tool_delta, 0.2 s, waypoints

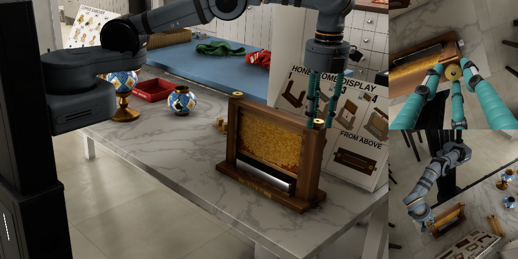R 314 437 1014, 0 100 0, 91 0 -42, 39. Base. Camera 1424, 0 42 91, 100 -1 0

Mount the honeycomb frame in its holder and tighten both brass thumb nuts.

R500501500500500447500 B500500500
